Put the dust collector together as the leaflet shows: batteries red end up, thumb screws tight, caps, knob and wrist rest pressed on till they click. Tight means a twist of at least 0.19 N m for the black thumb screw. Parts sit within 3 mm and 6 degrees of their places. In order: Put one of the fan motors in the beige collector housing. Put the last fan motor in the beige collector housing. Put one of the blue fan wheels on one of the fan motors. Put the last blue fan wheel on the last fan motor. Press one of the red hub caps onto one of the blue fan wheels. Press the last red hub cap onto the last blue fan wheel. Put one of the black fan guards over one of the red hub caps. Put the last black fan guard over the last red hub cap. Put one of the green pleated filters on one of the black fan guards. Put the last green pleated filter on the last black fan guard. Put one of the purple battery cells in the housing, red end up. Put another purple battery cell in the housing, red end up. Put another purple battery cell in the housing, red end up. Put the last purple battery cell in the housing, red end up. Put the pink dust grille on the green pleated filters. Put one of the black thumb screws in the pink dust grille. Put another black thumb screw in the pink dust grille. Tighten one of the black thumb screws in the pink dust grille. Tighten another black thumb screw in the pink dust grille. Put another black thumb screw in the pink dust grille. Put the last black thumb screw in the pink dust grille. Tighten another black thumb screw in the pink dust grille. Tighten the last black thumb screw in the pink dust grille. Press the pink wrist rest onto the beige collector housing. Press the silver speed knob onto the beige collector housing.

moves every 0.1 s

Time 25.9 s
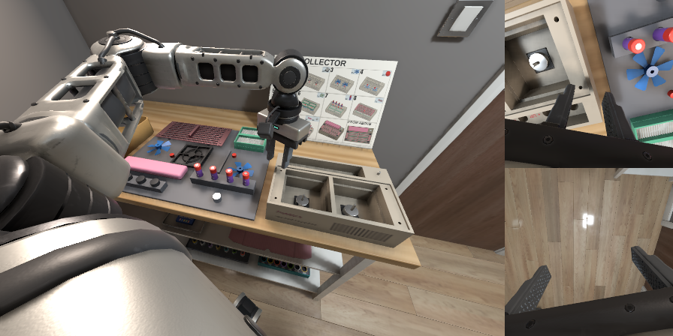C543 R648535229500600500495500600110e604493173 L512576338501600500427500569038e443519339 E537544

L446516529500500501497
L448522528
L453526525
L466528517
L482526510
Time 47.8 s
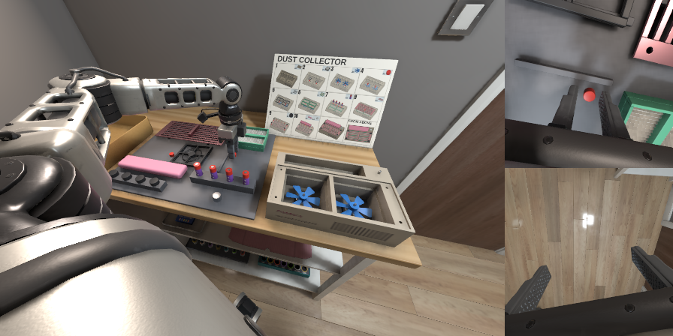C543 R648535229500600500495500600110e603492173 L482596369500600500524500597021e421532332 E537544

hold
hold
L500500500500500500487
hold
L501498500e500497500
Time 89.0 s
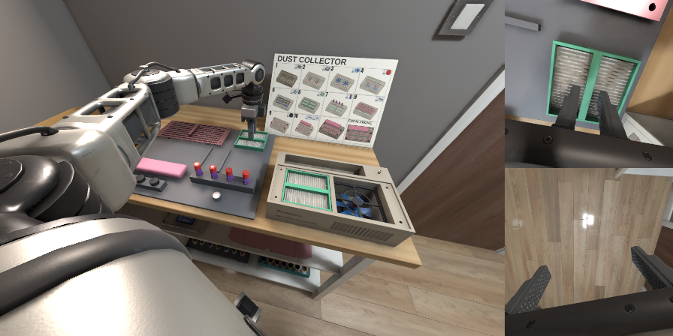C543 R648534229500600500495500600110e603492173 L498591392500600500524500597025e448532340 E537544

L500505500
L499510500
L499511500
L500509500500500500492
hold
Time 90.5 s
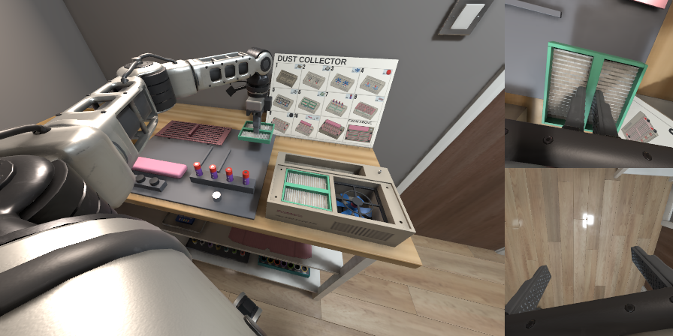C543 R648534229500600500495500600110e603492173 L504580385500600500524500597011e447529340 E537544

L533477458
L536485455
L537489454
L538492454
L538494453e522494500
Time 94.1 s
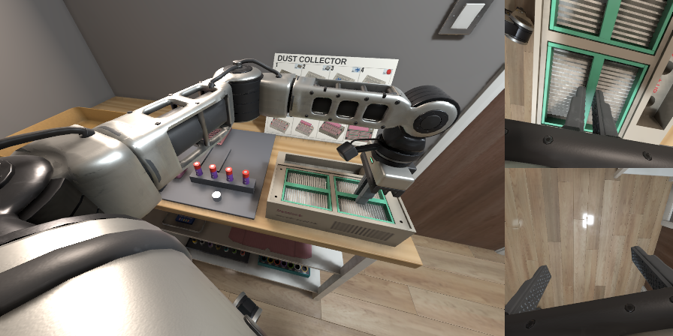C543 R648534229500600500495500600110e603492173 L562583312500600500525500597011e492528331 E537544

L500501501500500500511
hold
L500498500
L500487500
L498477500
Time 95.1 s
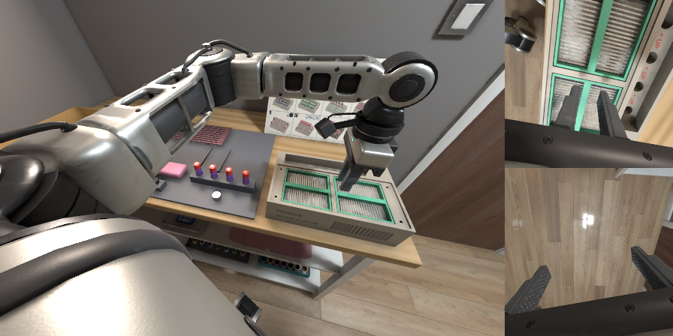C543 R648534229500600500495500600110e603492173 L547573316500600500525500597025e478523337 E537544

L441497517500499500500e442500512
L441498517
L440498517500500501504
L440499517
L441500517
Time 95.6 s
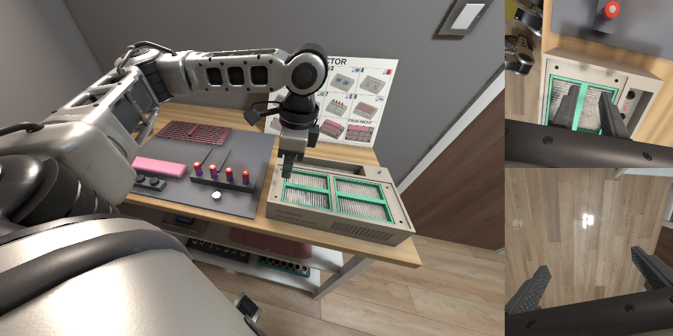C543 R648534229500600500495500600110e603492173 L516572325501600501524499597029e445525340 E537544

L444504516
L449509514
L464514510
L481516506
L493511502
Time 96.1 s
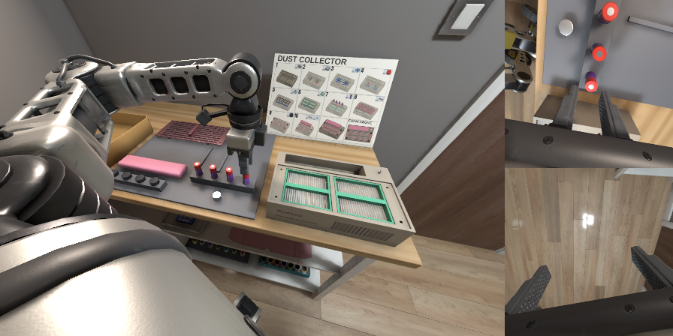C543 R648534229500600500495500600110e603492173 L494577331500600500525500597029e422528333 E537544

L498504501500499500500
hold
hold
L500507501
L500513502
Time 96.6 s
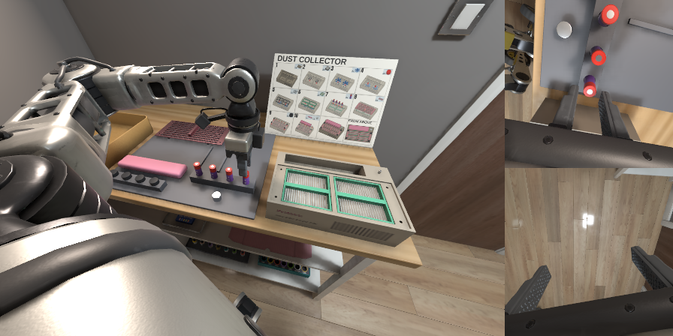C543 R648534229500600500495500600110e603492173 L494579332500600500524500597029e421529332 E537544

L500514501
L500511500500500500494
L500507500
hold
hold
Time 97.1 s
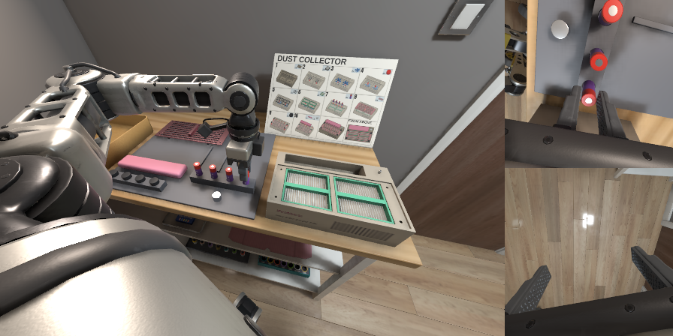C543 R648534229500600500495500600110e603492173 L494584332500600500524500597023e421530332 E537544

L500500500500500500485
hold
L500498500
L500488500e501493501
L501475500
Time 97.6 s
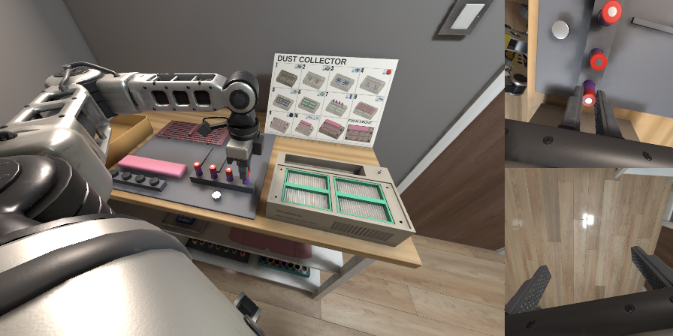C543 R648534229500600500495500600110e603492173 L493582332500600500524500597017e421530332 E537544

L503465500
L507463500500498500500
L521470500500488501500
L536480501500477501500
L549486502500471500500e549487515
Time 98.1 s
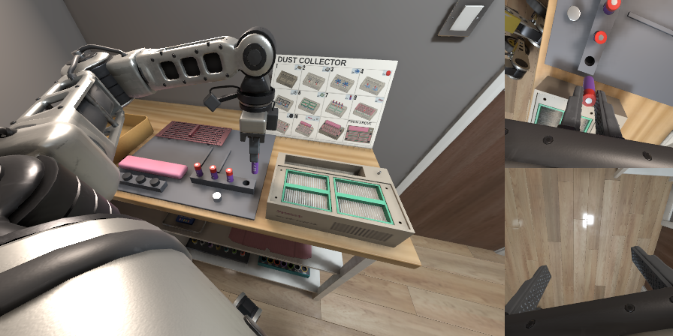C543 R648535229500600500495500600110e604492173 L502567332499600500507500600017e432525337 E537544

L555489502500469499500e553485511
L555493502500469499500e555488507
L553496502500469499500e551494504
L552499502500468499500e550495500
L551501501500466499500
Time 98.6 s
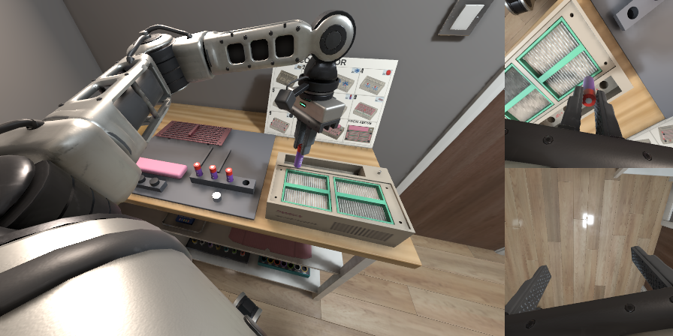C543 R648534229500600500495500600110e603492173 L531563333500600500451500587017e460519340 E537544

L552502502501465500500
L554502502501465500500
L556503502501466499500
L554504502500468499500
L544504502500473499500
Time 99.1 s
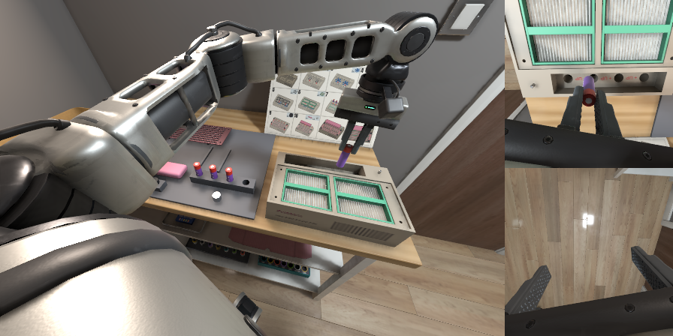C543 R648534229500600500495500600110e603492173 L559563334499600500409500542017e488518332 E537544

L532503502501480499500
L517501502501489499500
hold
hold
hold
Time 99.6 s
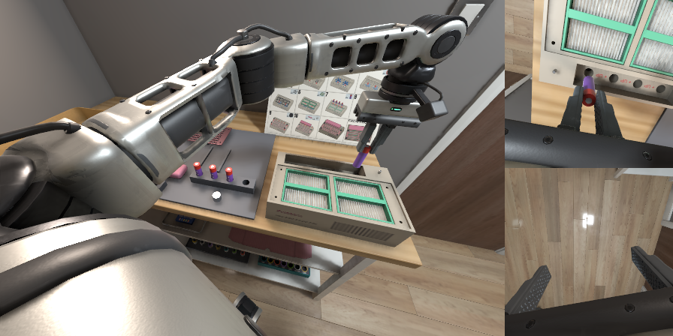C543 R648534229500600500495500600110e603492173 L568564334500600500403500525017e496518328 E537544

L500511500
L500521500e499507502
L500522500
L500516500
L500512500
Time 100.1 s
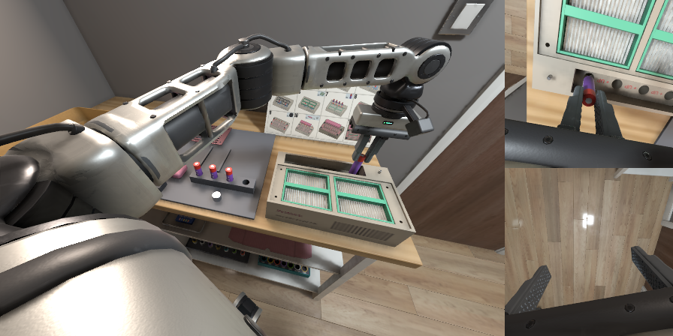C543 R648534229500600500495500600110e603492173 L568572334500600500403500525017e496521328 E537544

L500510500
L500511500
L500514500
L500516500
L500517500
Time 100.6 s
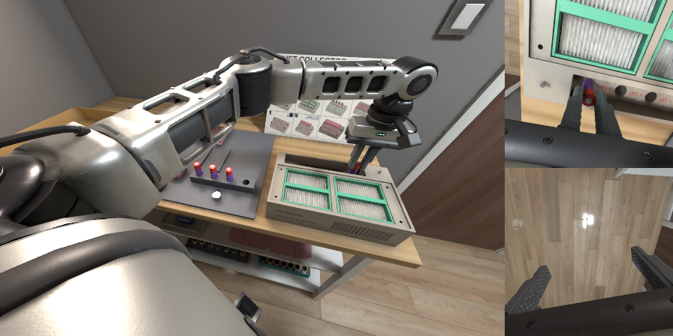C543 R648534229500600500495500600110e603492173 L568579334500600500403500525017e496525329 E537544

L500517500
L500514500
L500509500
hold
hold
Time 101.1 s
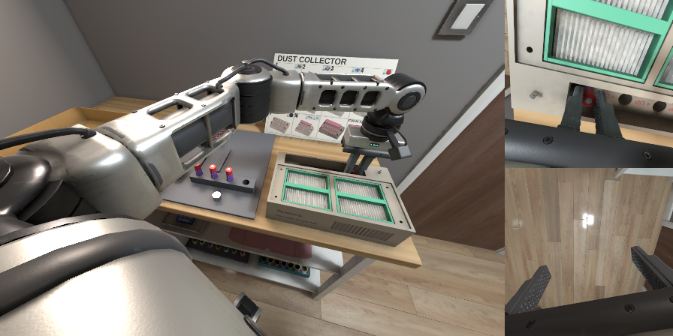C543 R648534229500600500495500600110e603492173 L568585334500600500403500525017e496528329 E537544

L500500500500500500510
L500500500500500500507
hold
hold
L500498500
L500486500
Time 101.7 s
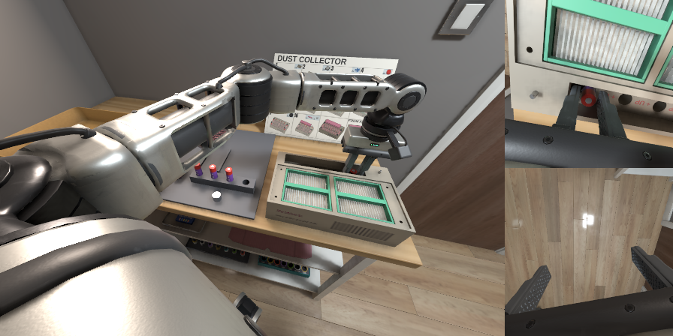C543 R648534229500600500495500600110e603492173 L568585334500600500403500525024e496528329 E537544

L499474500
L493469500e493482503
L484473500e483484508
L466483500e465490517
L450494501500500500503e451496522
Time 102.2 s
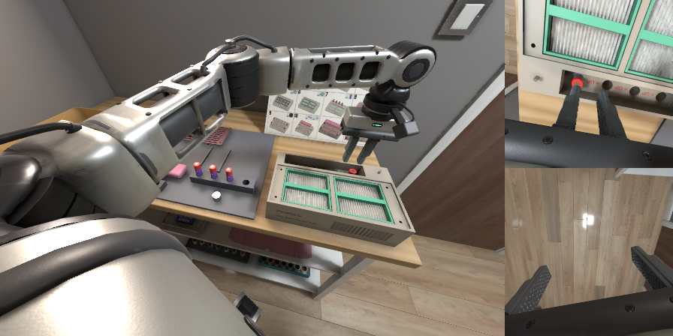C543 R648535229500600500495500600110e603492173 L560572334500600500403500525024e488521333 E537544

L440499501e442499521
L437500500e438500516
L435499500
L434500500
L435500501499499501500
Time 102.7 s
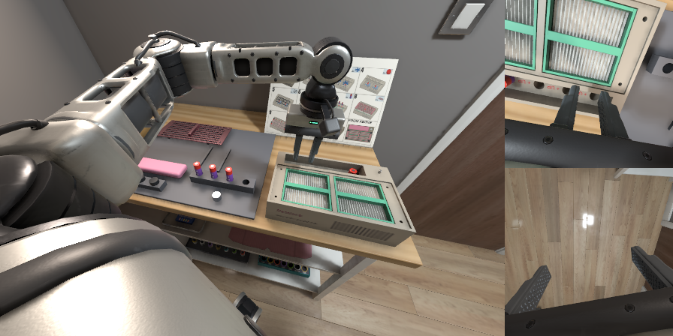C543 R648534229500600500495500600110e603492173 L527571335501600501403501525027e455521340 E537544

L435500501499499501503
L435501500
L435502500
L437505500
L442509500
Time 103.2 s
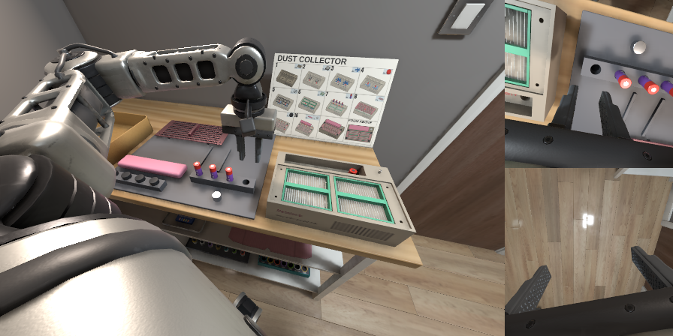C543 R648534229500600500495500600110e603492173 L494572335501600500403501524030e422525332 E537544

L459515500
L478518501
L492512500
L497505500
hold
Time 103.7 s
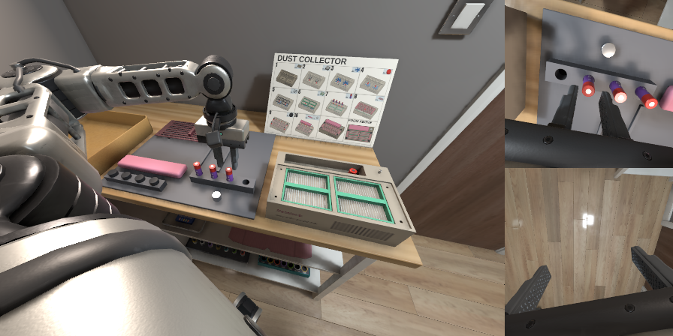C543 R648534229500600500495500600110e603492173 L482578335500600500403500524030e410528325 E537544

hold
L501506500
L501512500
L500514500
L500511500500500500493
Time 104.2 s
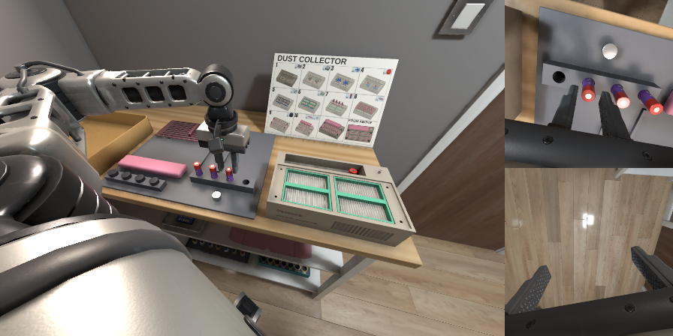C543 R648534229500600500495500600110e603492173 L482582335500600500403500524030e410528325 E537544

L500507500
L500502500500500500485
L500500500
L500498500
L500486500
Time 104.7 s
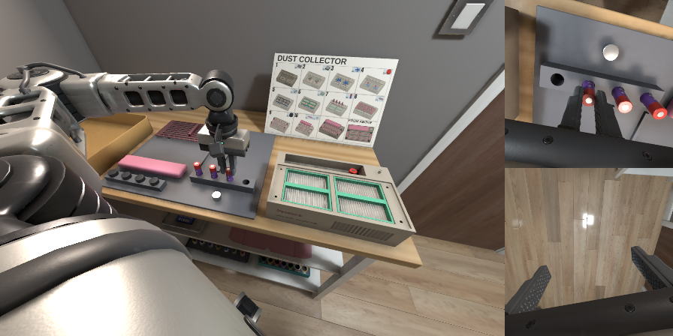C543 R648534229500600500495500600110e603492173 L482583335500600500403500524017e410529325 E537544

L501473500e501492500
L504465500e504489503
L510463501
L525472501
L542484502
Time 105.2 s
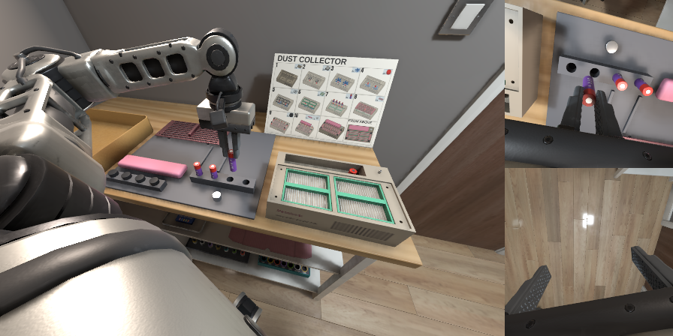C543 R648534229500600500495500600110e603492173 L487567335500600500403500524017e416524329 E537544

L554491502
L561492503
L563493503e561487516
L564495503
L564496502
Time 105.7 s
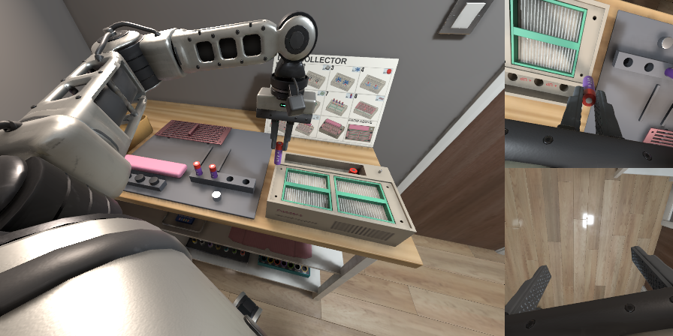C543 R648534229500600500495500600110e603492173 L518563336499600499403499524017e447518339 E537544

L564498502501501499500
L563501503
L561503503
L550504503
L536503503
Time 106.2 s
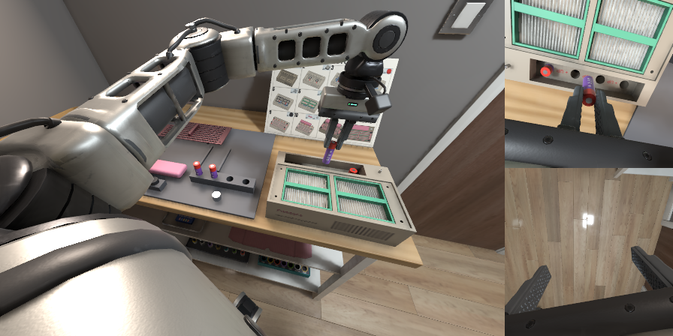C543 R648534229500600500495500600110e603492173 L550563337499600500403499525017e478517336 E537544

L519502502
hold
hold
hold
hold
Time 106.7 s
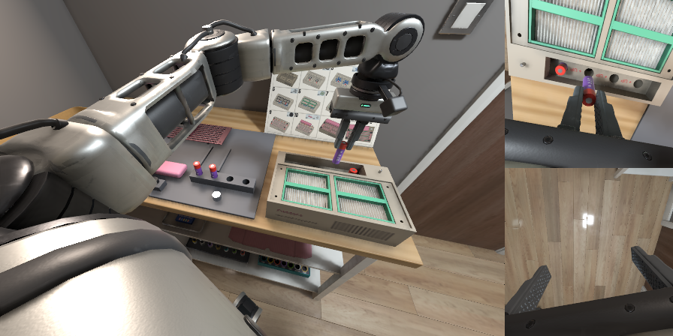C543 R648534229500600500495500600110e603492173 L555564338500600500403500525017e483517334 E537544

hold
L500510500
L500520500e498507502
L500522500e498507502
L500516500
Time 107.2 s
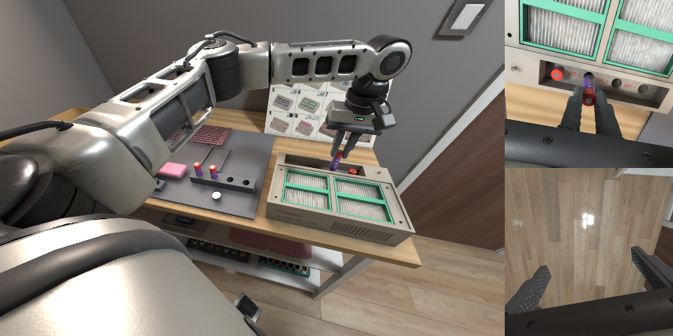C543 R648534229500600500495500600110e603492173 L555572338500600500403500525017e483520335 E537544

L500512499
L500509500
L500511500
L500514500
L500517500
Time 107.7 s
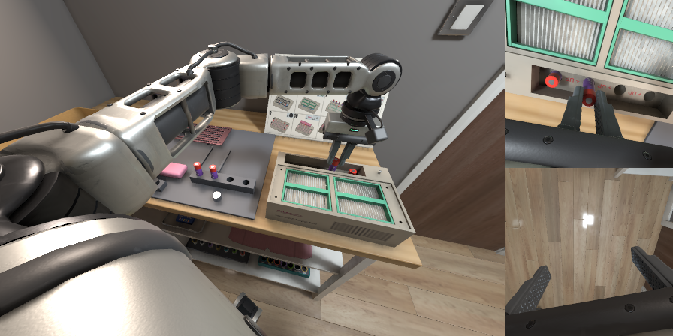C543 R648535229500600500495500600110e603492173 L555578338500600500403500525017e483524335 E537544

L500517500
L500517500
L500514500
L500509500
hold
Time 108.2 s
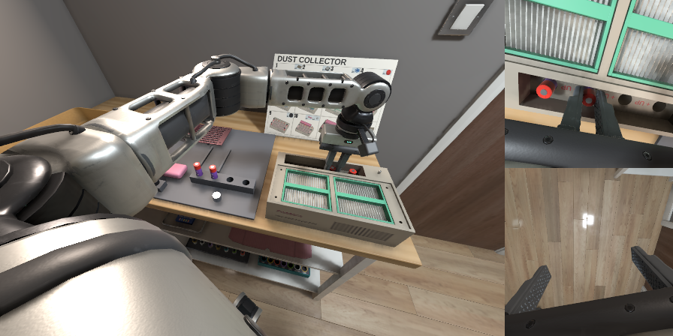C543 R648534229500600500495500600110e603492173 L555585338500600500403500525017e482528336 E537544

hold
L500500500500500500510
L500500500500500500507
hold
hold
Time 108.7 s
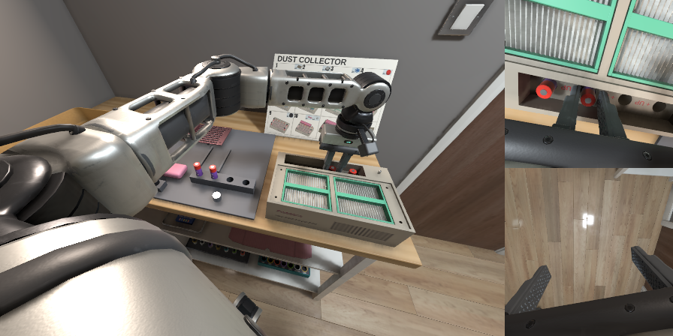C543 R648534229500600500495500600110e603492173 L555585338500600500403500525024e482528336 E537544

L500493500
L500480500
L497471500e498482500
L490470500e490483502
L476477500e476490507
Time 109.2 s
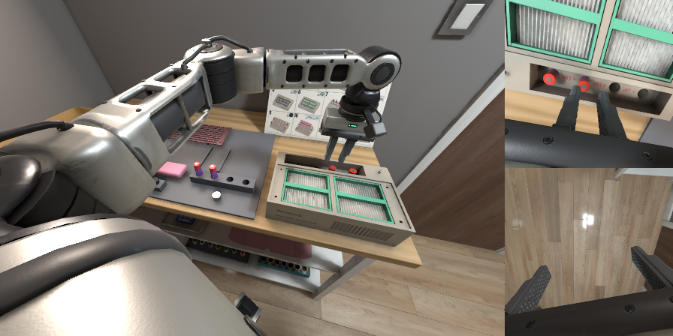C543 R648534229500600500495500600110e603492173 L552573338500600500403500525024e480522336 E537544

L459489500e459496511
L446497501500500500503e446499511
L439500501e441500507
L437499500
L436499500499499501500
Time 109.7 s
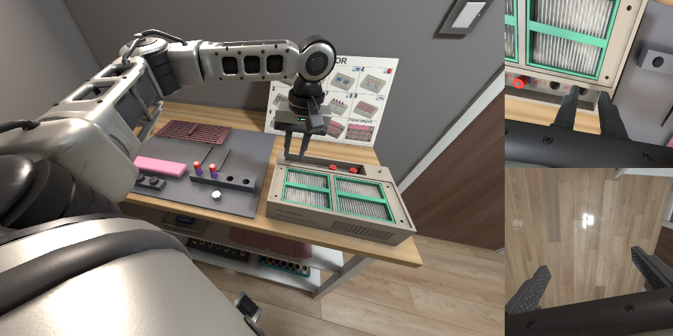C543 R648534229500600500495500600110e603492173 L522571338501600501403500525027e453520340 E537544

L435499500
L435500500
L436500500499500500503
L436501500
L437503500500500501500
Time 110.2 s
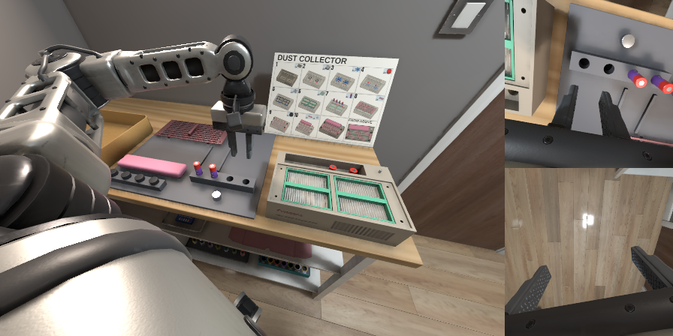C543 R648534229500600500495500600110e603492173 L488571338501600500403501524030e420524331 E537544

L440507500
L452512500
L470517500
L485515500
L495508500
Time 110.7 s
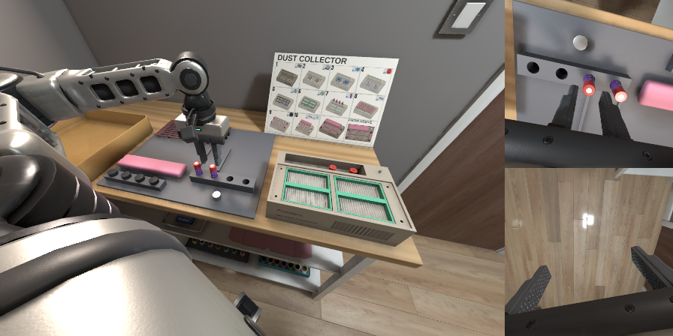C543 R648534229500600500495500600110e603492173 L470577338500600500403500524030e401528317 E537544

L499502500
hold
hold
L501506500
L501513499
L501515499
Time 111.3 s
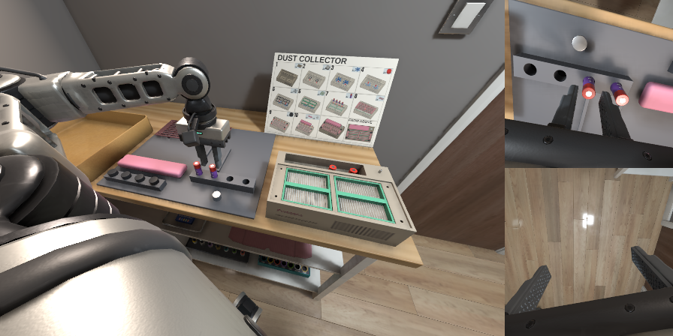C543 R648534229500600500495500600110e603492173 L471580338500600500403500524030e401529317 E537544

L500512500500500500493
L500506500
hold
L500500500
L500500500500500500485
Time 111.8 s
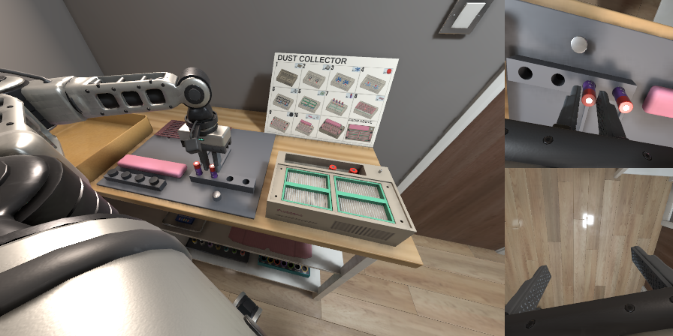C543 R648534229500600500495500600110e603492173 L471583338500600500403500524023e401529317 E537544

hold
L500498500
L500487500
L501474500
L504465500
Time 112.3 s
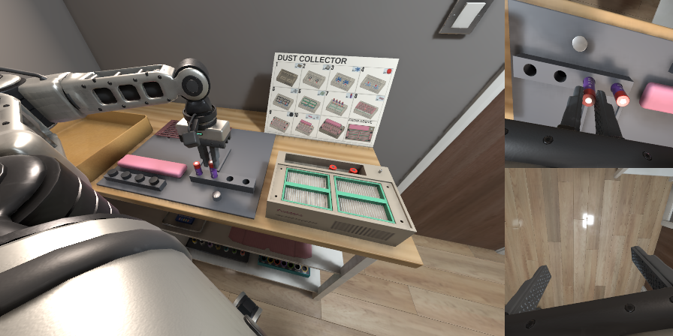C543 R648534229500600500495500600110e603492173 L471578337500600500403500524017e402528317 E537544

L509463501
L524472502e521488519
L540483502
L553491503
L560494503
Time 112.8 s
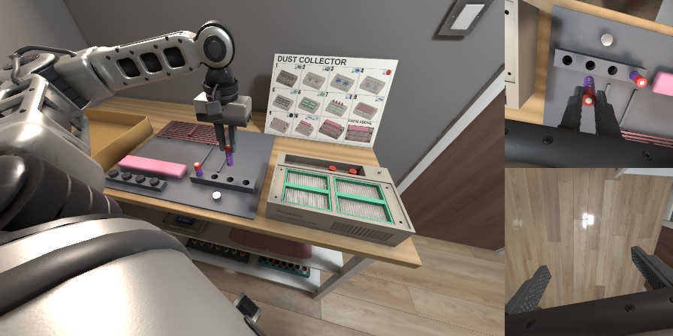C543 R648534229500600500495500600110e603492173 L486566338499600500403499524017e416524329 E537544

L563496503
L563497503
L563499504e560490515
L563499504500501499500
L562499504
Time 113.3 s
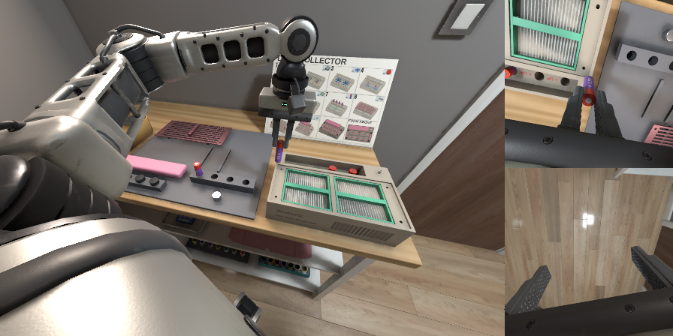C543 R648534229500600500495500600110e603492173 L519564340499600500403499524017e448519340 E537544

L559500503
L548501503
L535500502
L518500502
L506500501
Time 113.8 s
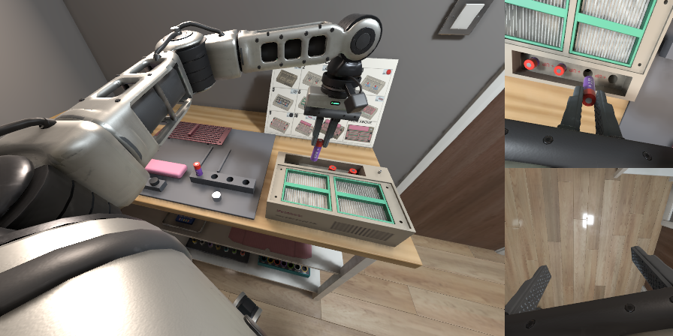C543 R648534229500600500495500600110e603492173 L541564341499600500403500525017e470518338 E537544

hold
hold
L500510500
L500520500
L499522500
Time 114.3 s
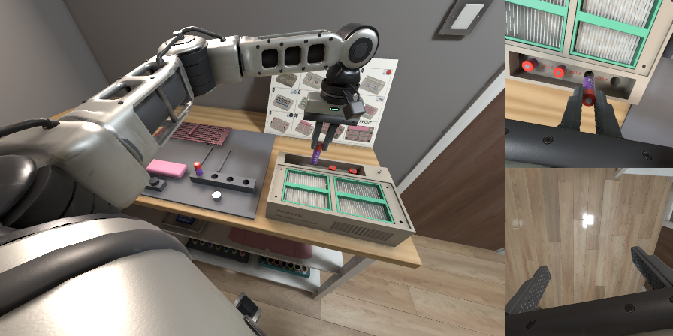C543 R648534229500600500495500600110e603492173 L542568341500600500403500525017e470520339 E537544

L499516501e498504501
L500512500
L500509500
L500511500
L500514500
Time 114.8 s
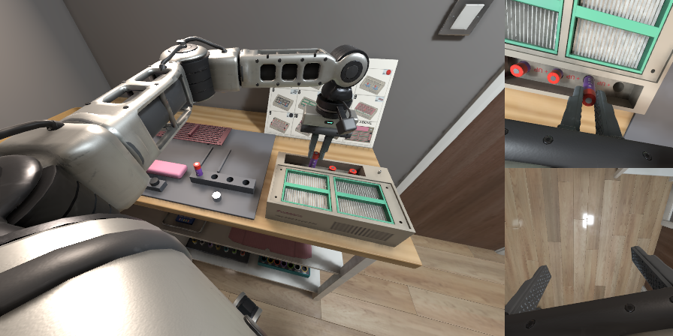C543 R648534229500600500495500600110e603492173 L541575341500600500403500525017e469523339 E537544

L500517500
L500517500
L500517500
L500514500
L500508500
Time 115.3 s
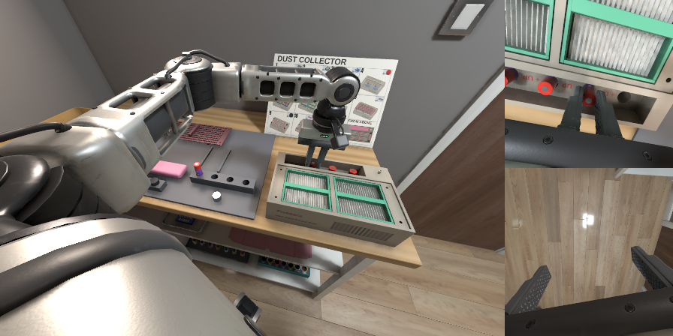C543 R648534229500600500495500600110e603492173 L541584341500600500403500525017e469527339 E537544

hold
hold
L500500500500500500510
L500500500500500500507
hold
